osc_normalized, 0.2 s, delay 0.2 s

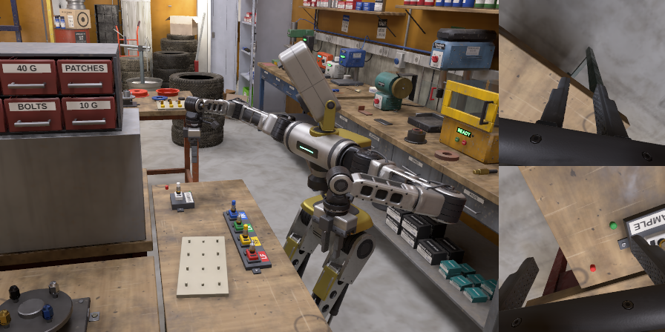R 356 -406 152, 0 0 -100, 43 90 0, 110. L 309 373 122, 0 0 -100, -15 99 0, 29. Base. Camera 1046 1114 757, -50 -79 -36, -85 52 4

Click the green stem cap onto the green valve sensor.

[-0.006, -0.003, 0.000, 0.000, 0.000, 0.000, -1.00, 0.000, 0.000, 0.000, 0.000, 0.000, 0.000, 0.47, 0.005, 0.000, 0.063]
